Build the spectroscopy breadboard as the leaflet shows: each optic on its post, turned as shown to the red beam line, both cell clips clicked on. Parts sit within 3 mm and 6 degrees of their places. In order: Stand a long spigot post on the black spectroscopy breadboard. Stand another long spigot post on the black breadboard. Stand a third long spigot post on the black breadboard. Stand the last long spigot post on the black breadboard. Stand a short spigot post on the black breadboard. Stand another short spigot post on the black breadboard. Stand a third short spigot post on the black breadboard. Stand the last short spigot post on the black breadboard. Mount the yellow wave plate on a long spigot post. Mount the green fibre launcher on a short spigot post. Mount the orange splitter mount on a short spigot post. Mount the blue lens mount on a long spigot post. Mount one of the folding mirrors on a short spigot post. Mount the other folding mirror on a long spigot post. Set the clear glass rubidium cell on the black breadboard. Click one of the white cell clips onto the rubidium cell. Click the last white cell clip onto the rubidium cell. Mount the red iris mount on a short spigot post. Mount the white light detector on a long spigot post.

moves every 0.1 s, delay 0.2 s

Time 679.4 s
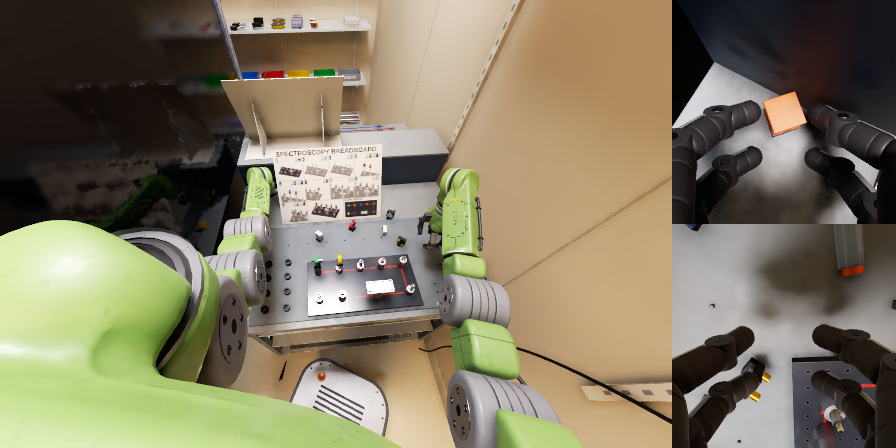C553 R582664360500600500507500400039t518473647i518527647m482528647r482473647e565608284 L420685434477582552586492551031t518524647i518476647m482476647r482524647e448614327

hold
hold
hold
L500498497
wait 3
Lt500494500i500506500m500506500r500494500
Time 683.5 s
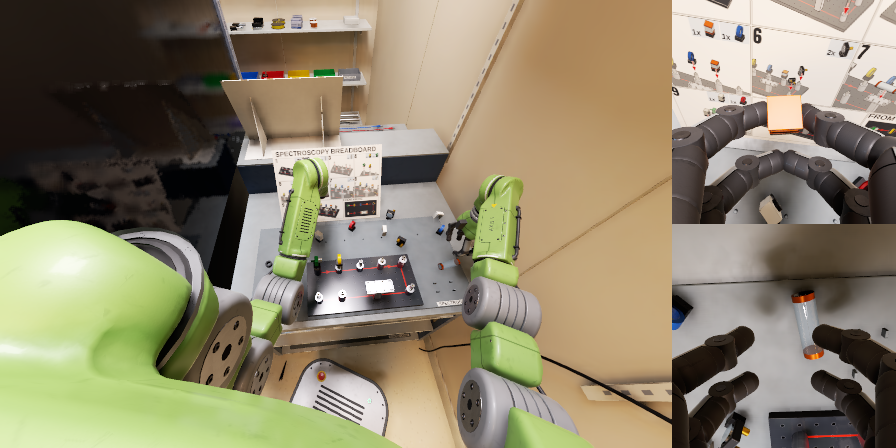C553 R606664353500600500507500400039t518473647i518527647m482528647r482473647e575607281 L488646394496582557599494516014t518515646i518485646m482495643r482505643e469629292

L547500458500508499500i501528486
L545500455499508499500i501528486
L543499453499507500500i501528486
L542498453500506500500i501528486
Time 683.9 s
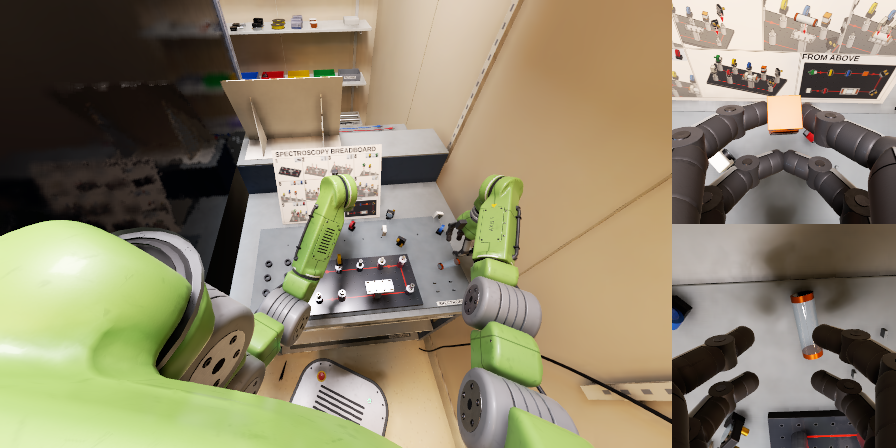C553 R606664353500600500507500400039t518473647i518527647m482528647r482473647e575607281 L508646377503582557600493504014t518515646i518485646m482495643r482505643e472631282

L541499452500506500500i501528486
L540503452499505500500
L539510453499504500500
L534517458
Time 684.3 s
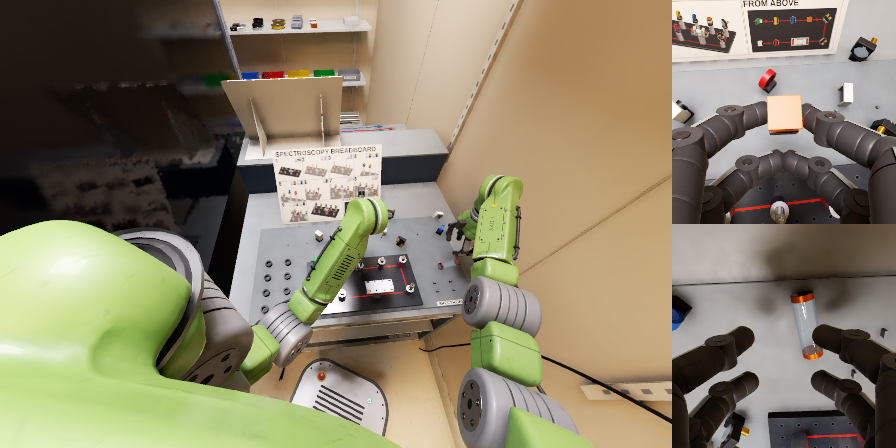C553 R606664353500600500507500400039t518473647i518527647m482528647r482473647e575607282 L526646357507582557600494496014t518515646i518485646m482495643r482505643e473632275

L528524464
L521525473
L514524480
L509519486499501499500
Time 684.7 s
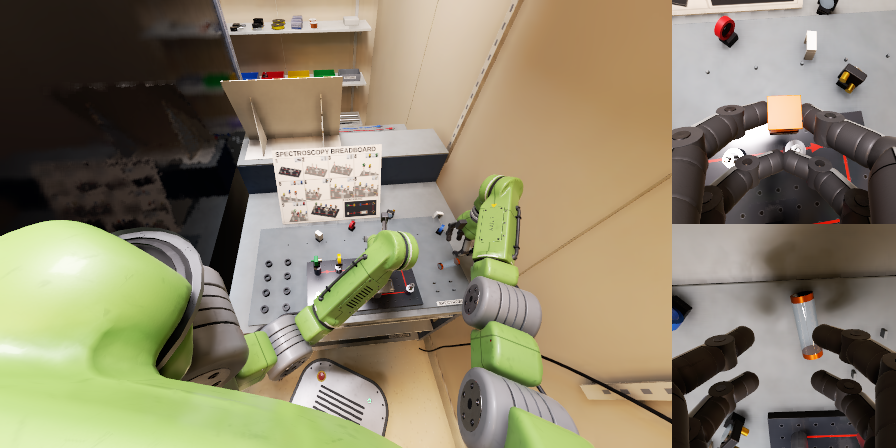C553 R606664353500600500507500400039t518473647i518527647m482528647r482473647e575607282 L538655343508582557600495494014t518515646i518485646m482495643r482505643e473634270

L505513491
L502506495
hold
hold
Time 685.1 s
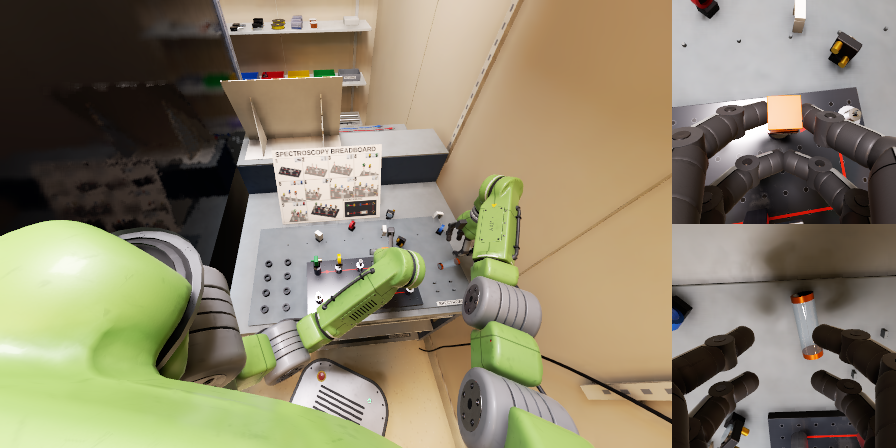C553 R606664353500600500507500400039t518473647i518527647m482528647r482473647e575607282 L541661339509583556600494494014t518515646i518485646m482495643r482505643e472636269

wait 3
R498499499 L498500500
hold
L499500500
hold
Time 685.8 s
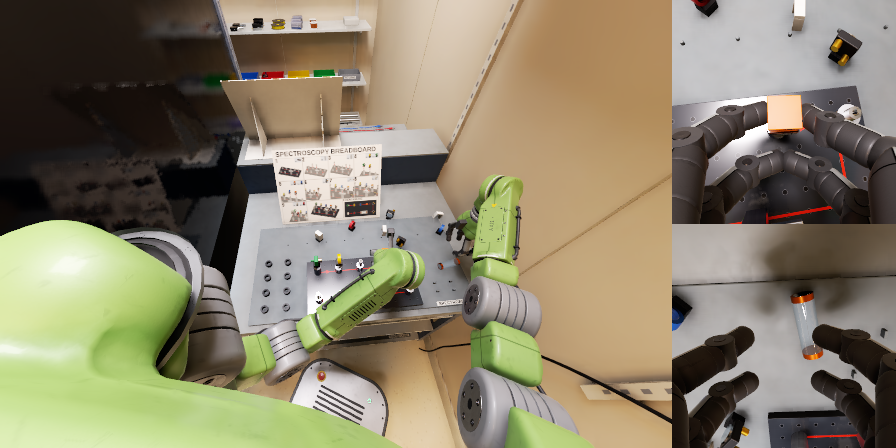C553 R605664353500600500507500400039t518473647i518527647m482528647r482473647e575607282 L541661339509583556600494493014t518515646i518485646m482495643r482505643e472636268

hold
L499500499500499500500
L500501499499497499500
L501503499498495498500
L501503499498496498500
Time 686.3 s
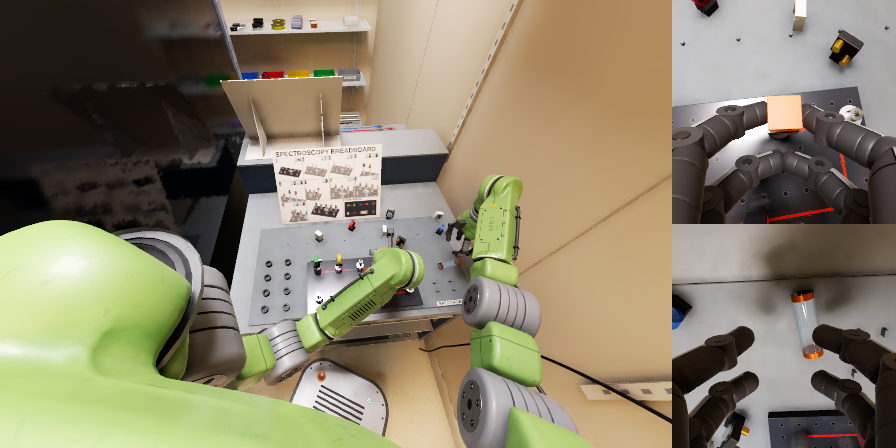C553 R605664353500600500507500400039t518473647i518527647m482528647r482473647e575607282 L541661339508583556600494495014t518515646i518485646m482495643r482505643e472636269

L500503499499498499500
L499504499
L499505499
L499506499
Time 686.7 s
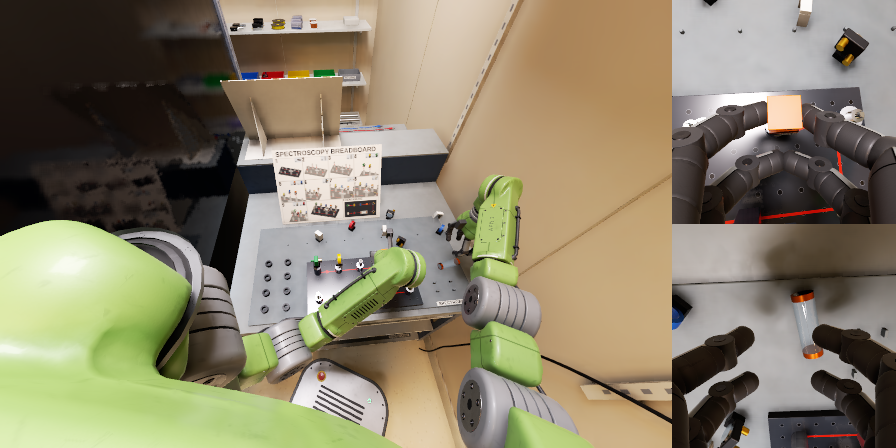C553 R605664353500600500507500400039t518473647i518527647m482528647r482473647e575607282 L541663339508584554600491499014t518515646i518485646m482495643r482505643e473636269

L499499499500500500500
hold
hold
L499500500
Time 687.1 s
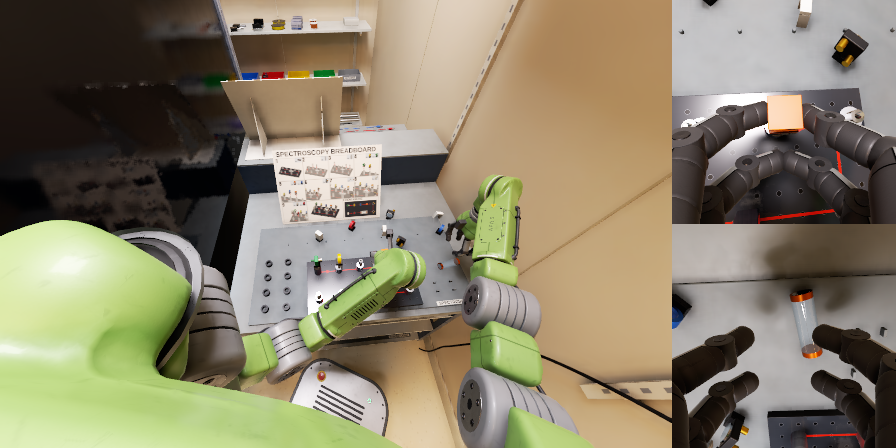C552 R605664353500600500507500400039t518473647i518527647m482528647r482473647e575607282 L542663339508583555600491499014t518515646i518485646m482495643r482505643e473636269

hold
hold
L499498499
L499496500499500500500
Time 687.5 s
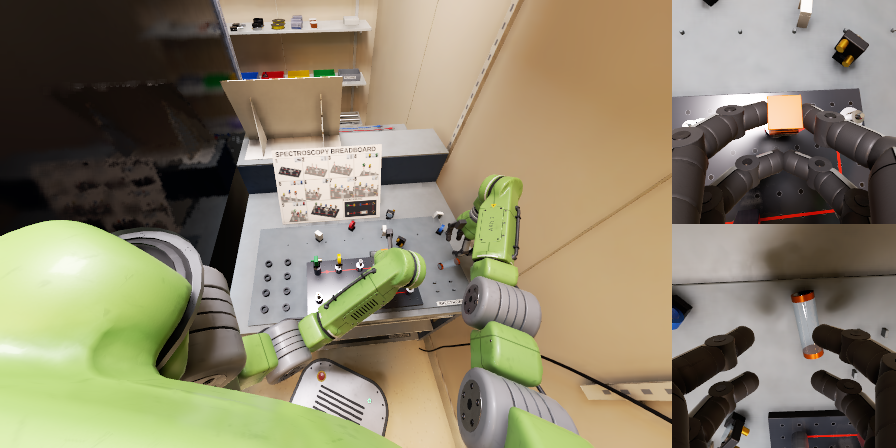C553 R605664353500600500507500400039t518473647i518527647m482528647r482473647e575607282 L541663339508583555600491499014t518515646i518485646m482495643r482505643e473636269

hold
L500498499500500500500
hold
hold
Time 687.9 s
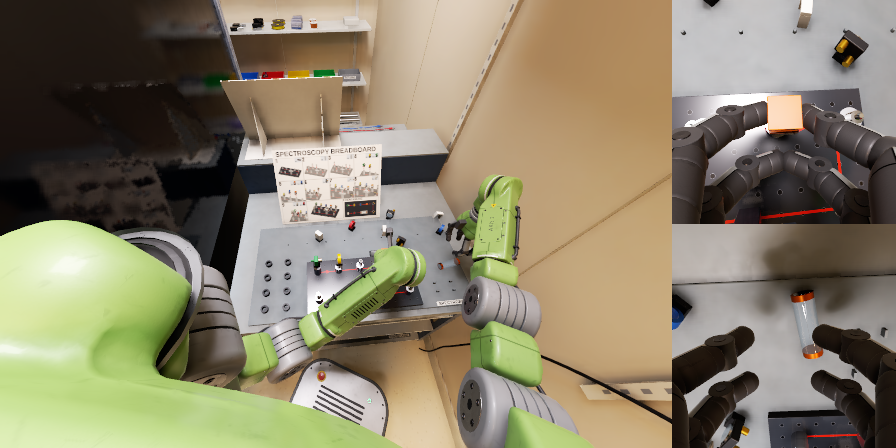C553 R605664353500600500507500400039t518473647i518527647m482528647r482473647e575607282 L541662339508584554600491499014t518515646i518485646m482495643r482505643e473636269

hold
hold
L498498500500500501500
L498498500500501501500
L498499499499501501500
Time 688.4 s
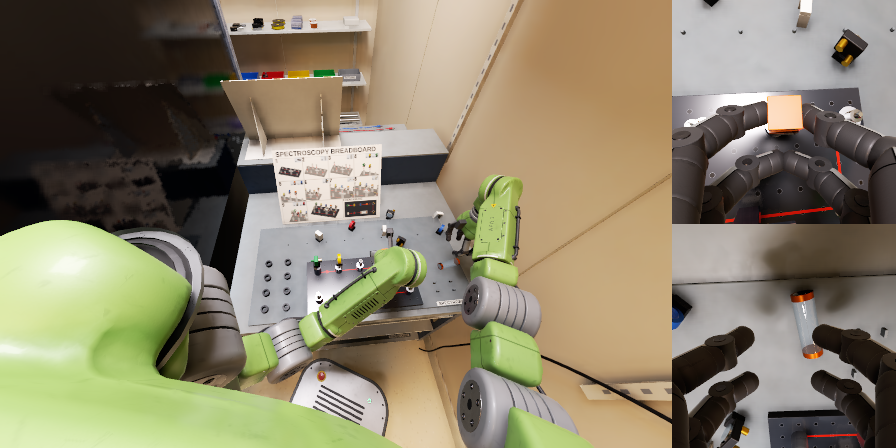C553 R605664353500600500507500400039t518473647i518527647m482528647r482473647e575607282 L541662339507584554600492499014t518515646i518485646m482495643r482505643e473636269

L498502499
L499503499
L499504499
L500504499
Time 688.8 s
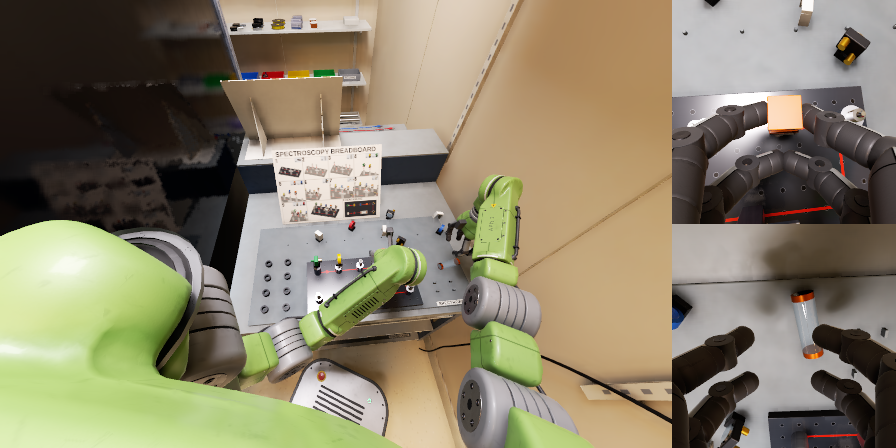C553 R605664353500600500507500400039t518473647i518527647m482528647r482473647e575607282 L541662339507585553600493499014t518515646i518485646m482495643r482505643e473636269

L499499499
hold
hold
hold
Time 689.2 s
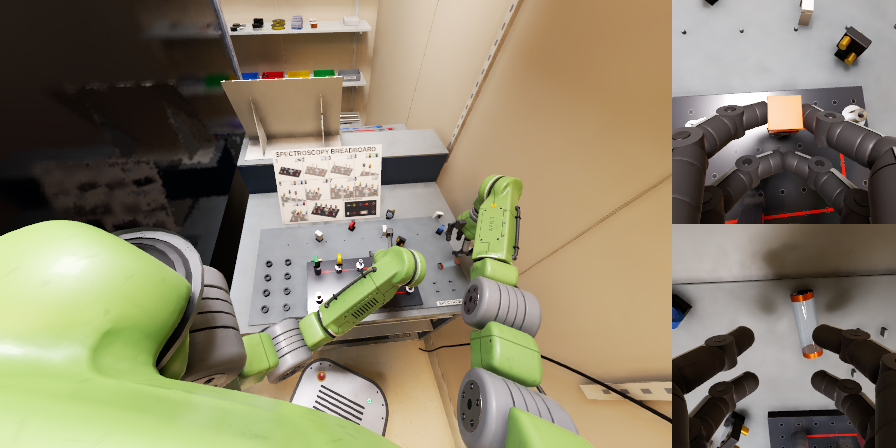C552 R605664353500600500507500400039t518473647i518527647m482528647r482473647e575607282 L541663339507584553600493499014t518515646i518485646m482495643r482505643e473636270

hold
hold
L499497498
L500495499
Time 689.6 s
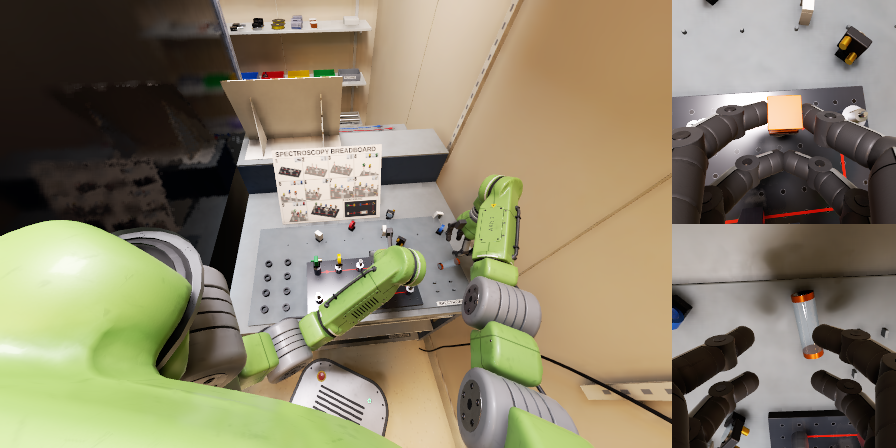C553 R605664353500600500507500400039t518473647i518527647m482528647r482473647e575607282 L541663339507584553600493499014t518515646i518485646m482495643r482505643e473636269

hold
hold
hold
hold
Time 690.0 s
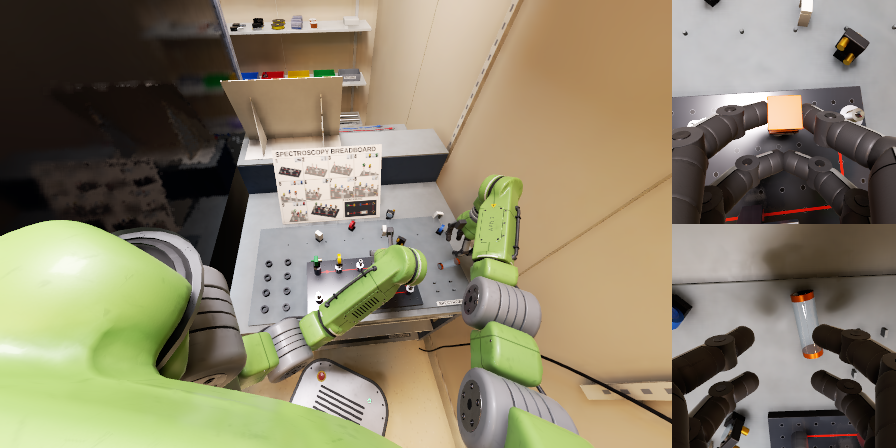C553 R605664353500600500507500400039t518473647i518527647m482528647r482473647e575607282 L541662339507584553600493499014t518515646i518485646m482495643r482505643e474636270

L498499498
L498501498
L499503499
L500504499
L500504499
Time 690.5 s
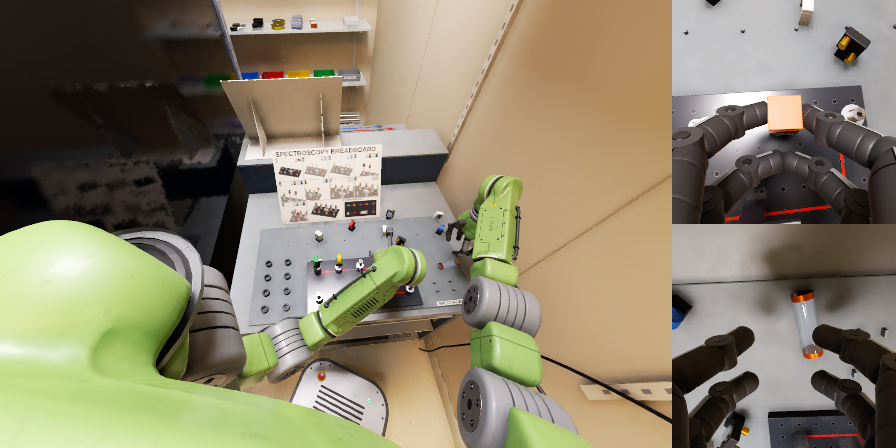C553 R605664353500600500507500400039t518473647i518527647m482528647r482473647e575607282 L541662338507585553600493499014t518515646i518485646m482495643r482505643e473636269

L499504499
L499499499
hold
hold
